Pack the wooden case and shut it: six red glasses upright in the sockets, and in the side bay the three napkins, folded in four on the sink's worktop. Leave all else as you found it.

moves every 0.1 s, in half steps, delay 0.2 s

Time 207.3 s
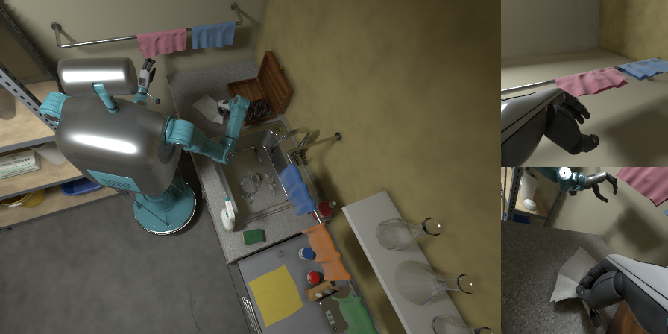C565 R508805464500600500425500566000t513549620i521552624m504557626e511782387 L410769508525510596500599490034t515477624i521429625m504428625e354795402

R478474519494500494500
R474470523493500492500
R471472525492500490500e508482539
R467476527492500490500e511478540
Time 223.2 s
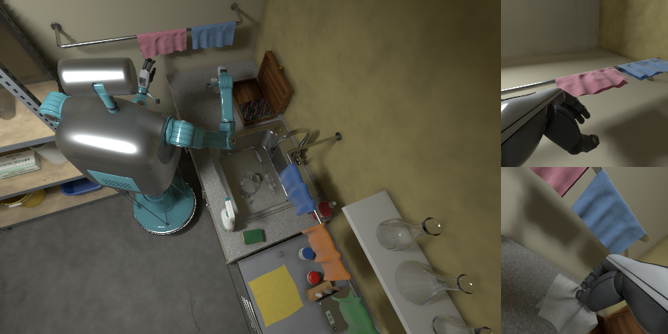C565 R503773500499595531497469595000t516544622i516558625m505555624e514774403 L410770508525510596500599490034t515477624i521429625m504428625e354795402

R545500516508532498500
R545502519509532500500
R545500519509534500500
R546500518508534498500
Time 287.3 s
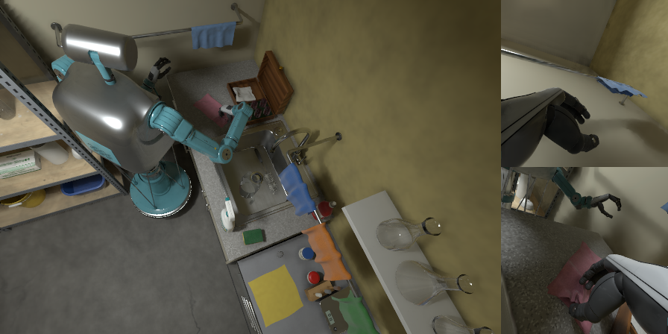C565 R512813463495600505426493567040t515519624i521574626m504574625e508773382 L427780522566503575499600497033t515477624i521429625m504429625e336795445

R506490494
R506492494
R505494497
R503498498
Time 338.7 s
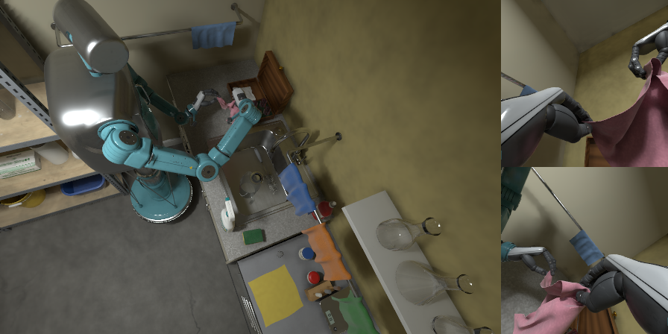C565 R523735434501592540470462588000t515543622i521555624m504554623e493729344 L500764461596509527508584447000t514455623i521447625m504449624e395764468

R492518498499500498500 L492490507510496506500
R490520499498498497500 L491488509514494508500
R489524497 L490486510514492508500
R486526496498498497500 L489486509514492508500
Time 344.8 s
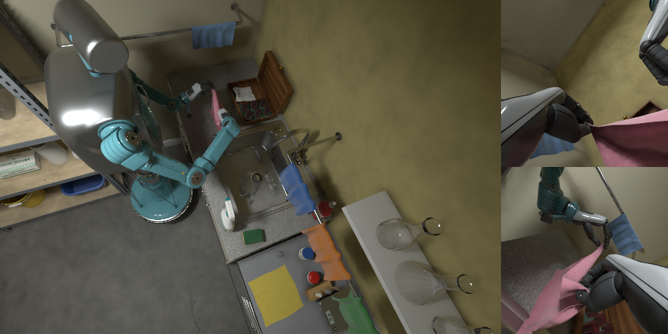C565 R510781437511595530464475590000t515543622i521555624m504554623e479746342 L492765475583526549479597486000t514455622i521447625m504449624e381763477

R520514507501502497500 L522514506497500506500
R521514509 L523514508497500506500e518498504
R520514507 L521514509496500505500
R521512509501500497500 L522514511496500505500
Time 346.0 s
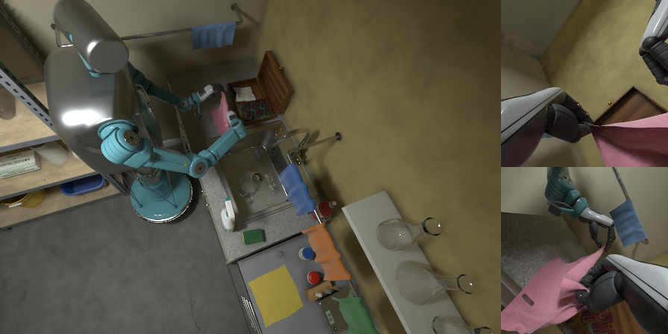C565 R522791442516594530464477590000t515543622i521555624m504554623e480743353 L505776481579539547467592478000t514455622i521447625m504449624e392763476

R512512505499502498500 L515512506497500504500
R509510504 L512512505497500504500
R508508502499500498500 L508508502
R505506502 L505506502498500501500
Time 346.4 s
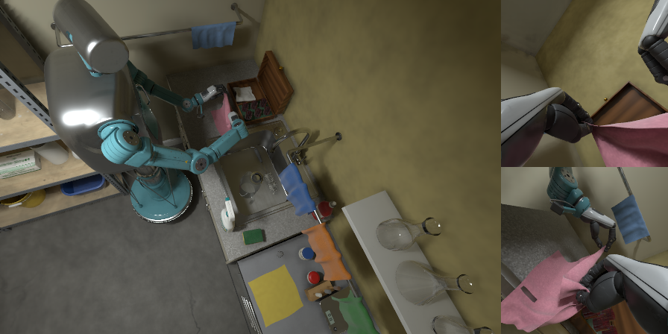C565 R525794443517594529464479591000t515543622i521555624m504554623e481742356 L509779482578542546465591476000t514455622i521447625m504449624e395763475

L503502501498500501500
hold
R500500500 L500500500
hold
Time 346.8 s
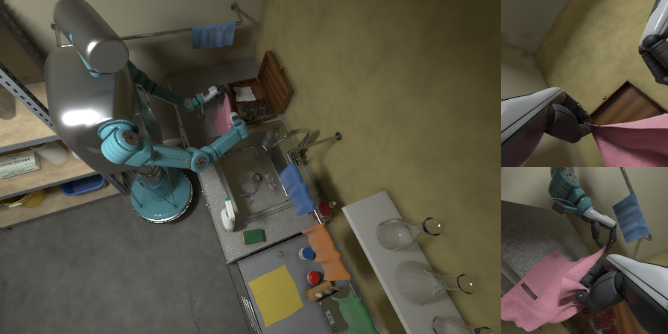C565 R526795443518594529463479591000t515543622i521555624m504554623e481741358 L510780483578543545464590476000t514455622i521447625m504449624e396762475

hold
R502502499 L503504501
R502504499 L503508501499500503500
R504508500499500498500 L504514500498500505500
R504510500497500499500 L505518502497500506500
R504510500497500499500 L505520502497500506500
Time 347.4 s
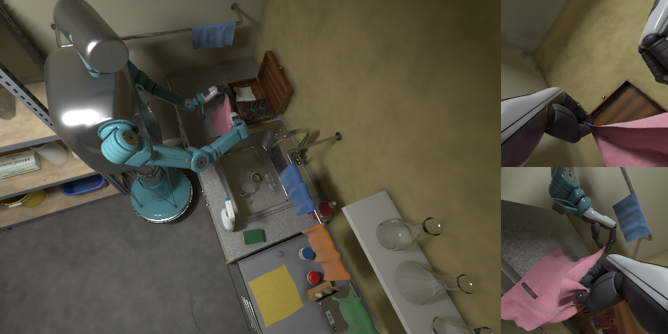C565 R526795443518594529463479591000t515543622i521555624m504554623e481741358 L510781483577544545463590475000t514455622i521447625m504449624e397762475

R504512500497500499500 L503522498495500507500
R503512498497500499500 L500524496495500507500
R502514495495500498500 L497524495495500507500
R500514491493500499500 L494522494495500507500
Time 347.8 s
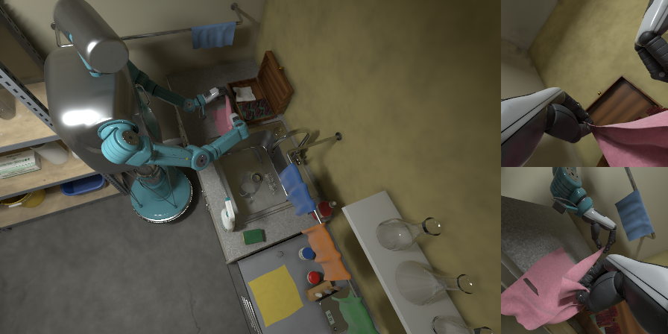C565 R527797443518594527463481591000t515543622i521555624m504554623e481740360 L511785483575549544459587473000t514455622i521447625m504449624e398762473

R498514492493500499500 L493522492495500507500
R496512493494500501500 L491522491495500507500
R495512491494500501500 L488520491497500506500e493502499
R494512490494500501500 L487518489497500506500e491502500
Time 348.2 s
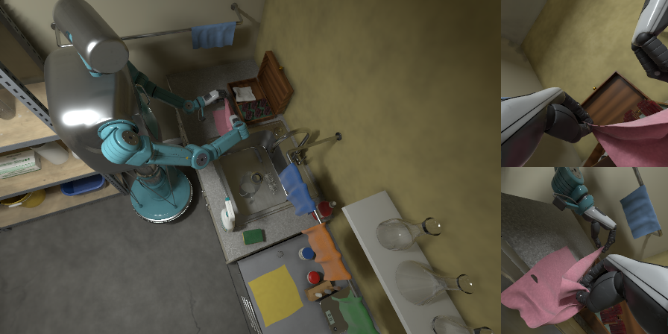C565 R527800441519595523463485592000t515543622i521555624m504554623e481740361 L510790481573554542455584470000t514455622i521447625m504449624e397763472

R493510488494500501500 L485516490497500506500
R491508489494500501500 L484516488496500505500
R491508489494500501500 L485516490496500505500
R491508491494498501500 L487516489496500505500
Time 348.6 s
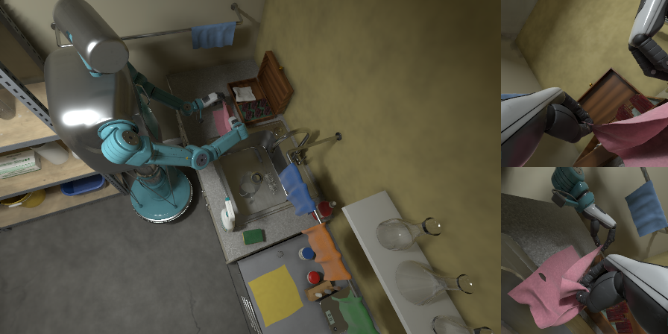C565 R526803439518597519463489592000t515543622i521555624m504554623e481741360 L507795479570559541451581468000t514455622i521447625m504449624e395764471

R490508490495498503500 L486516487497500506500
R491506489495500503500 L484516488
R491506489495500503500 L484514488497500504500
R493504492 L484514488496500505500
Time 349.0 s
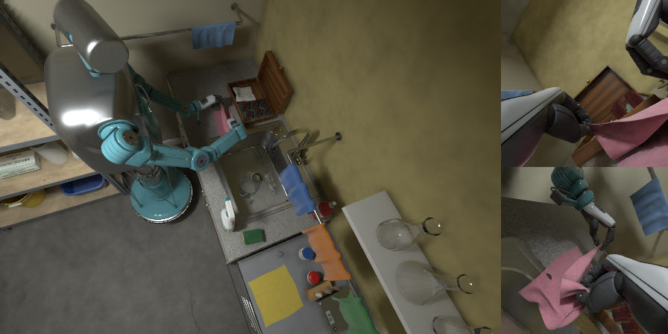C565 R524804437517597515463492592000t515543622i521555624m504554623e481741359 L504798477568563539448578465000t514455622i521446625m504449624e392764470

R494504494496500500500 L487514489496500505500
R494502494496500500500 L489512492
R493500495 L492510493499500503500
R495502496498500501500 L493508495
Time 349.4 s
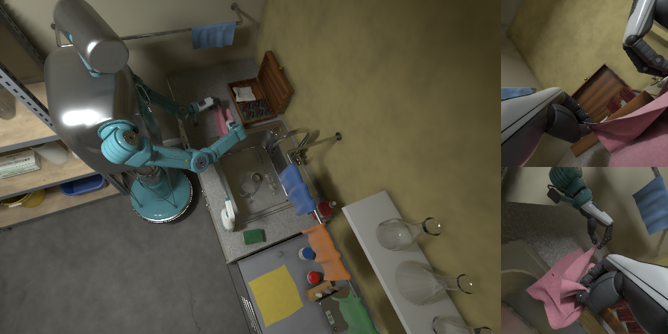C565 R523806434516598511463495593000t515543622i521555624m504554623e481742357 L501801474566565537445575464000t514455622i521446625m504449624e390765468

R498502497 L495506496499500503500
R499500498498500501500
L499500498
R500500500
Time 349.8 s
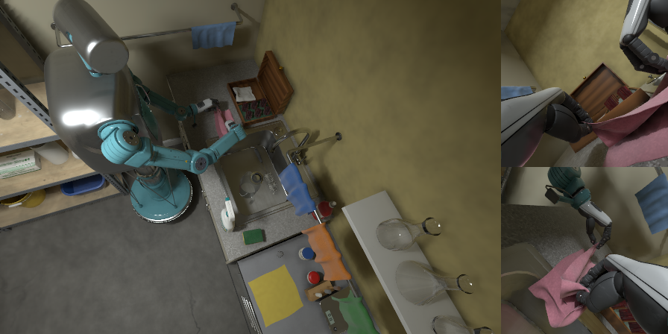C565 R522806433515598510463496593000t515543622i521555624m504554623e481743356 L499803473565567537444574463000t514455622i521446625m504449624e389765468

hold
hold
R498502501 L501502502
R498504501499500503500 L502506503498500501500
R498508501 L505510504497500504500
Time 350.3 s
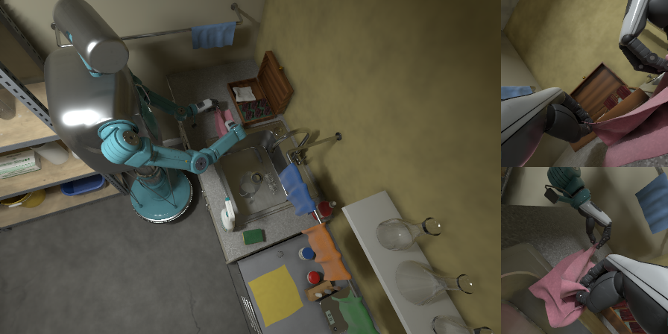C565 R522806433515598509463497593000t515543622i521555624m504554623e481742356 L499803473564567537444574463000t514455622i521446625m504449624e389765468

R497510504500500504500 L505512504496498505500
R496510505498500505500 L504514507496498505500
R496510505497500506500 L504514507496500505500
R496512505497500506500 L504516507497500506500
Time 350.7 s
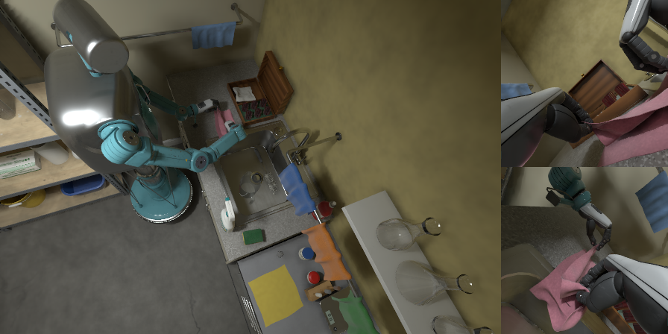C565 R521808434512599509463496593000t515543622i521555624m504554623e481742358 L500805474563569536443572461000t514455622i521446625m504449624e390765467

R494514506498500505500 L504518507497500506500
R496514505498500505500 L504516507496500505500
R496512505498500505500 L504516507496500505500
R496510505497500506500 L502516508497500504500
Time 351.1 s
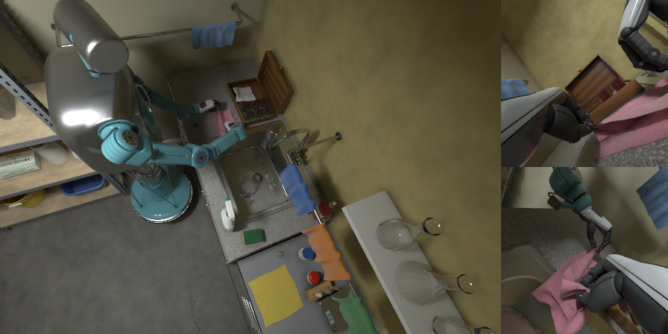C565 R520810435508599507463496593000t515543622i521555624m504554623e481741362 L501809475560573534440569459000t514455622i521446625m504449624e391765467

R495510503 L502514508497500504500
R497508502497500504500 L501512506497500504500
R497506502497498504500 L500510504497500504500
R497504504 L499508503
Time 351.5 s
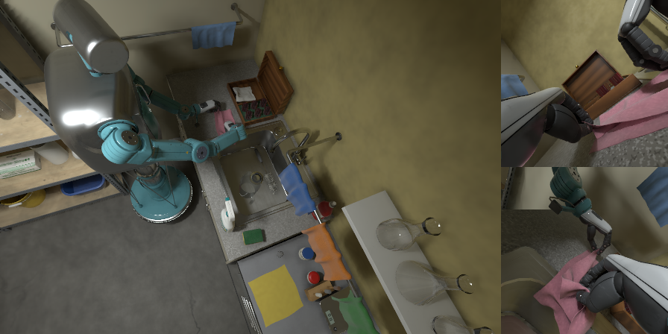C565 R519813435504600506463496593000t515543622i521555624m504554623e481738367 L501812477558575532438566458000t514455622i521446625m504449624e392765467

R497504504499500503500 L499506503
hold
hold
hold
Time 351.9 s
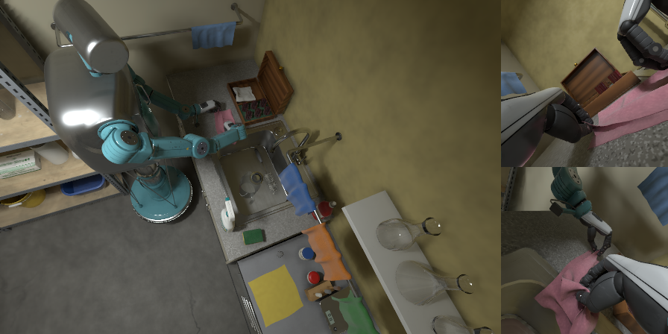C565 R518813436502600505463496593000t515543622i521555624m504554623e481736372 L501814477557576532437565457000t514455622i521446625m504449624e393765468

R501502497t502511496 L503498501i499513495
R502502495t501503499i499497499m500503501 L506496503t503495498i500506497m500498500
R502500495t501488502i500508501m500511502 L507494505t502509501i500495499m500490501
R503500496t500480503i500515501m500516502 L506494503t501517502i500488500m500488501
R503500496t500478502i500516500m500514501 L505494504t501519502i500487500m500488501
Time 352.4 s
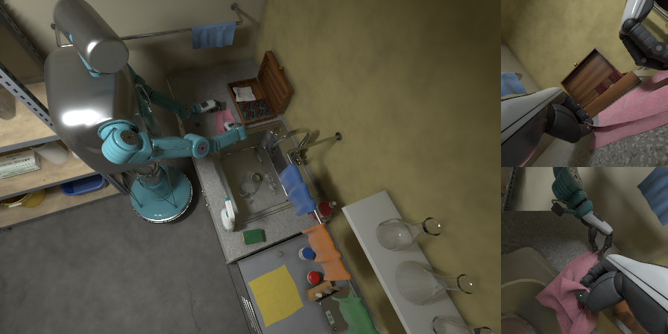C565 R518814435502600505463496593000t515543622i521556625m504556624e481736372 L502813478557576532437565457000t514455622i521446625m504447624e393765468

R503498496t500486501i500510500 L505494504m500493501
R502500495t500495500 L506494503t500505500i500496500
R502500495 L506494503
L498496501i500501500
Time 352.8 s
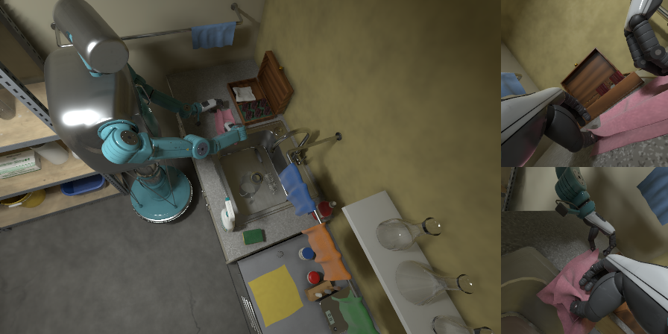C565 R519813435502600505463496593034t515522624i521571625m504571625e481736371 L503812479557576532437565457024t515473624i521433625m504435625e394764468

L492498498
L483498494e485502506
L476498490
R500496500503500501500 L471496489
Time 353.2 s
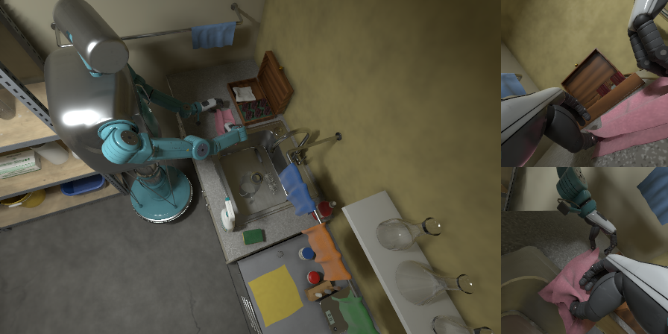C565 R519814434502600505463496593034t515522624i521571625m504572625e481736370 L502811478557576532437565457024t515473624i521434625m504434625e393764468

R501490497504500500500 L468494488
R502484495509500500500 L471492489
R501482493512500500500 L476492490
R501480493514500501500 L476492495502502499500
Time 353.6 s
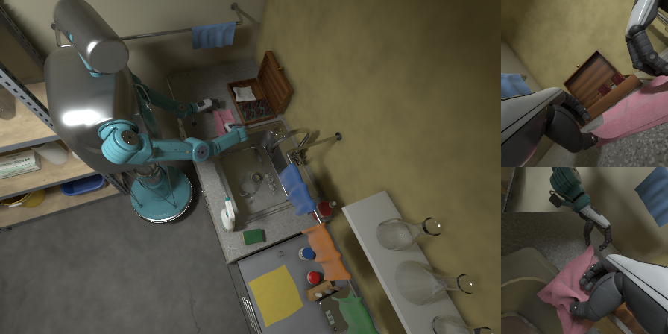C565 R519812434502600507463494593034t515522624i521571625m504572625e481738368 L496810476557576532437565457024t515473624i521434625m504434625e388765469

R501478493515502503500 L476492497501504497500
R502478492516502505500 L470492499502506495500
R501480490516500505500 L465490499503506494500
R501482490517500502500 L462488498503506494500
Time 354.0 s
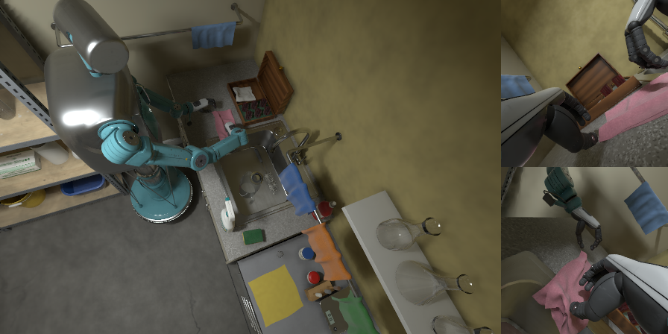C565 R519807433501598517463484592034t515522624i521571625m504572625e481742360 L491808475558575531437566459024t515473624i521434625m504434625e382765470

R501484490515500503500 L462488498503506494500
R501484490516500505500 L462488498505506493500
R502486492514500504500 L462490498505506493500
R501490493511500503500 L465490499503506494500
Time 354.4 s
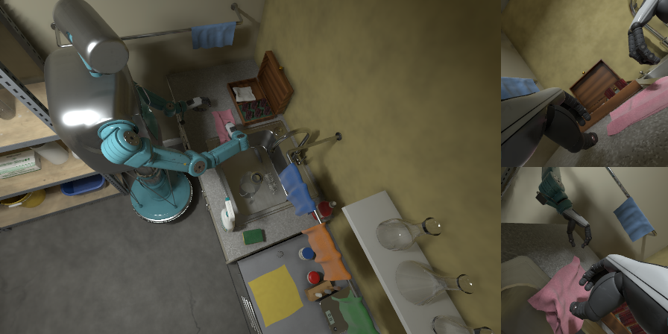C565 R519803431498596529464473589034t515522624i521571625m504572625e480744355 L483806474563572530438570463024t515473624i521434625m504434625e374764473

R502490495510500501500 L470492499502506495500
R500492496508500502500 L477492499503504496500
R501494497505500502500 L484496500503502496500
L491498500501502497500
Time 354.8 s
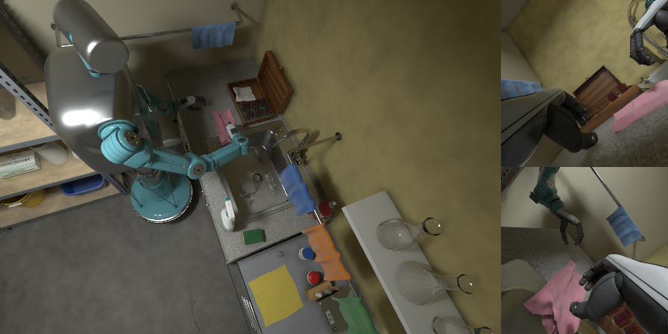C565 R520801430497593537465465587034t515522624i521571625m504572625e479745353 L476804474567568529440573467024t515473624i521434625m504434625e367762477

hold
hold
hold
L502486495504498495500i500499500m500499500
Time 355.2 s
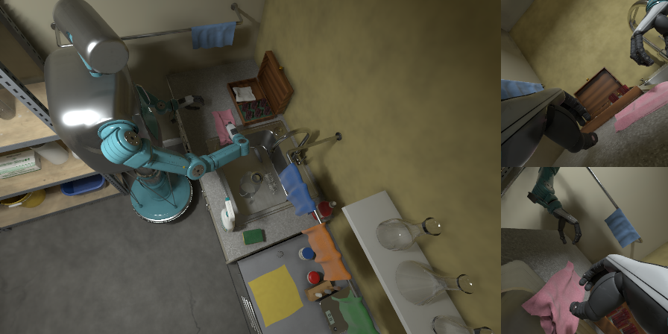C565 R520800430496592538465463586034t515522624i521571625m504572625e479745352 L475803474569567528441574468024t515473624i521434625m504434625e365761478

L503470489507494492500t500501500i500498500m500498500e503502494
L504452482510492485500
L508438477514490481500t500503500i500497500m500497500
L512428473519490476500i500498500
